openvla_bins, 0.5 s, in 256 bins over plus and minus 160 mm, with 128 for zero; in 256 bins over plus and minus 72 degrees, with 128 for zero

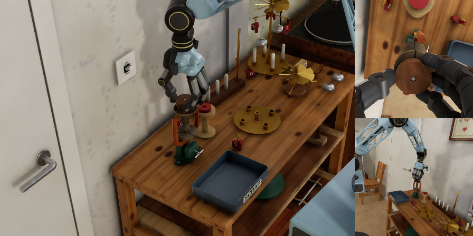R 23 -58 1757, 5 80 59, 90 22 -37, 49, tips 0 -38 176, 30 19 179, 0 35 178, -30 14 179. Camera 1223, -4 -80 -59

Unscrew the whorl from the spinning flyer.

128 128 128 128 126 126 58 128 128 128 128 128 128 128 128 128 128 128 128
